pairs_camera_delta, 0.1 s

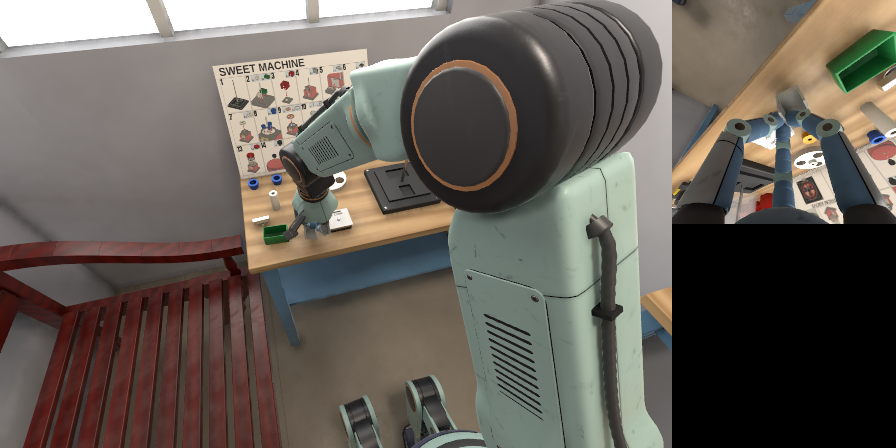R -44 1 714, 0 44 90, -50 -78 38, 0, tips 0 -8 146, 8 5 147, -6 2 146. Base. Camera 619, 0 -62 -79

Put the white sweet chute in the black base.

position x=+30 y=-27 z=-13 rotation rx=+0.0 ry=-0.9 rz=-1.2 grip=+3 thumb thumb_x=+0 thumb_y=+12 thumb_z=-7 index index_x=-18 index_y=-11 index_z=-12 middle middle_x=+16 middle_y=-7 middle_z=-11
